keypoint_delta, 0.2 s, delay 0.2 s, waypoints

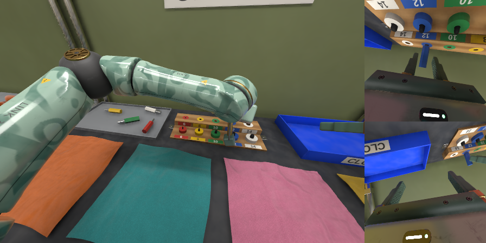R 409 185 232, -7 58 81, -100 -8 -3, 110. L 182 236 366, 40 62 68, -86 1 51, 36. Base. Head 20 36. Camera 316, 0 58 81, 100 0 0

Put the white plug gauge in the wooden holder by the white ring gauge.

R500500500500500500500500501 L473485493492513491496507497 B500499500
